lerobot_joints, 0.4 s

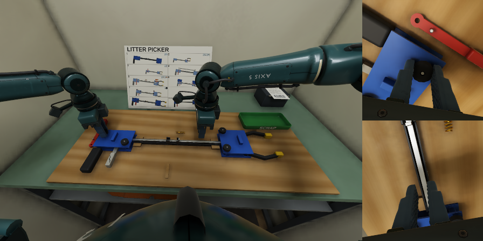R joints 107 22 -110 99 -76 75 -18, 437 -56 80, -1 -1 -100, 100 1 -1, 14. L joints 112 60 -121 104 98 -76 149, 449 316 57, 0 0 -100, 94 33 0, 24. Torso joints 327. Base. Head 2 43. Camera 112 3 441, 73 3 -68, 4 -100 0
{"right_j1.pos": 107.3, "right_j2.pos": 21.7, "right_j3.pos": -110.1, "right_j4.pos": 99.3, "right_j5.pos": -75.6, "right_j6.pos": 75.0, "right_j7.pos": -17.6, "right_grip.pos": 13, "left_j1.pos": 111.8, "left_j2.pos": 59.9, "left_j3.pos": -121.2, "left_j4.pos": 103.7, "left_j5.pos": 98.0, "left_j6.pos": -75.7, "left_j7.pos": 149.2, "left_grip.pos": 22, "t1.pos": 327.5, "forward.pos": 0.0, "left.pos": 0.0, "turn_left.pos": 0.0, "pan.pos": 2.4, "tilt.pos": 43.0}

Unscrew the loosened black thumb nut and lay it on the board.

{"right_j1.pos": 107.3, "right_j2.pos": 21.7, "right_j3.pos": -110.1, "right_j4.pos": 99.3, "right_j5.pos": -75.6, "right_j6.pos": 75.0, "right_j7.pos": -17.6, "right_grip.pos": 13, "left_j1.pos": 111.6, "left_j2.pos": 59.7, "left_j3.pos": -121.1, "left_j4.pos": 103.3, "left_j5.pos": 98.3, "left_j6.pos": -75.9, "left_j7.pos": 152.2, "left_grip.pos": 0, "t1.pos": 327.6, "forward.pos": -0.1, "left.pos": 0.0, "turn_left.pos": 0.0, "pan.pos": 2.4, "tilt.pos": 43.0}
